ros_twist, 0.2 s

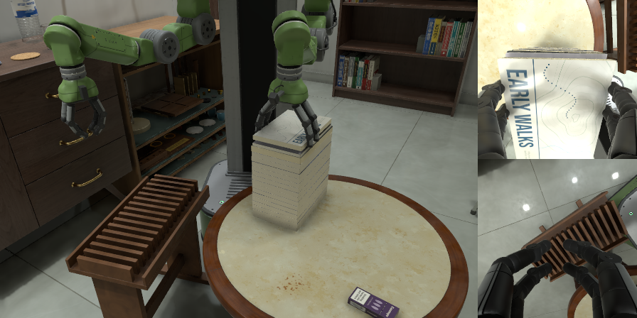R 477 -410 712, 0 0 -100, -75 67 0, 15, tips 18 -16 146, 18 16 146, -18 15 147, -18 -15 147. L 461 129 714, -2 -2 -100, -41 -91 3, 126, tips 19 73 146, 18 -73 146, -18 -73 146, -18 72 146. Base. Camera 1378 157 1150, -86 -15 -49, -15 99 -4

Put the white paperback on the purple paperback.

right_twist: {linear: {x: 0.000, y: 0.000, z: 0.000}, angular: {x: 0.00, y: 0.00, z: 0.00}}
right_gripper: {position: 0.016}
right_thumb: {thumb_x: 0.000, thumb_y: 0.000, thumb_z: 0.000}
right_index: {index_x: 0.000, index_y: 0.000, index_z: 0.000}
right_middle: {middle_x: 0.000, middle_y: 0.000, middle_z: 0.000}
right_ring: {ring_x: 0.000, ring_y: 0.000, ring_z: 0.000}
left_twist: {linear: {x: -0.001, y: 0.001, z: -0.011}, angular: {x: 0.00, y: 0.00, z: 0.00}}
left_gripper: {position: 0.116}
left_thumb: {thumb_x: -0.001, thumb_y: 0.099, thumb_z: -0.015}
left_index: {index_x: 0.005, index_y: -0.136, index_z: -0.015}
left_middle: {middle_x: 0.005, middle_y: -0.156, middle_z: -0.010}
left_ring: {ring_x: 0.005, ring_y: 0.184, ring_z: 0.000}
cmd_vel: {linear: {x: 0.000, y: 0.000}, angular: {z: 0.00}}
